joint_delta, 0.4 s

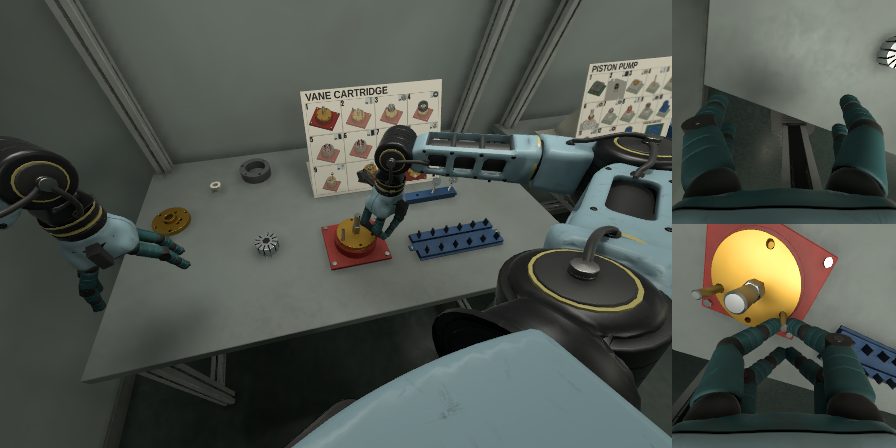R joints 69 87 -79 120 -96 81 -58, 380 -365 87, 0 1 -100, 3 -100 -1, 3, tips 19 -10 131, 19 9 131, -19 7 130, -19 -4 131. L joints 96 30 -92 91 -85 90 -29, 495 96 176, 0 0 -100, 0 -100 0, 112, tips 19 66 131, 19 -66 131, -19 -66 131, -19 66 131. Torso joints 680. Base. Camera 116 -46 576, 53 -38 -76, -58 -81 0

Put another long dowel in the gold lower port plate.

R500500500500500500500510t500494500i500506500m500506500r500494500
